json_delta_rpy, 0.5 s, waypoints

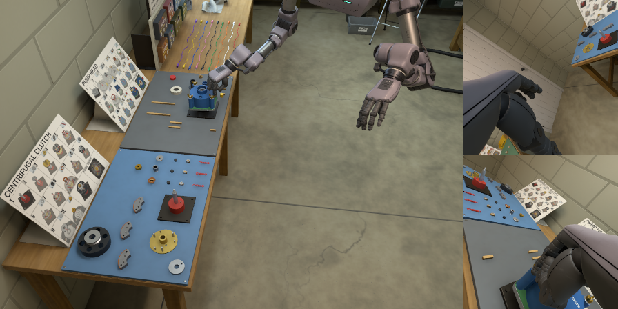R 421 -359 126, 27 -10 -96, 90 -33 29, 0, tips 21 44 81, 20 44 123, 5 43 74, -11 40 66, -27 38 60. L 522 386 407, 26 20 -94, -95 24 -21, 96, tips 15 12 123, 26 -105 124, 5 -106 125, -16 -106 122, -40 -102 103. Base. Camera 1569 616 1213, -57 -43 -70, -61 80 0

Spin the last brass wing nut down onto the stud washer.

{"right": {"position": {"x": 11.7, "y": -20.1, "z": 13.4}, "rotation": {"roll": 0.1, "pitch": -0.1, "yaw": 0.1}, "thumb": {"thumb_x": 0.5, "thumb_y": -0.3, "thumb_z": -0.3}, "index": {"index_x": -0.1, "index_y": 2.6, "index_z": 1.8}, "middle": {"middle_x": 0.0, "middle_y": -0.3, "middle_z": 0.4}, "ring": {"ring_x": 0.1, "ring_y": 0.0, "ring_z": -0.1}, "little": {"little_x": 0.1, "little_y": 0.0, "little_z": -0.1}}, "left": {"position": {"x": 0.4, "y": 0.1, "z": 0.3}}, "base": {"forward": 0.1, "left": 0.1, "turn_left": 0.0}}
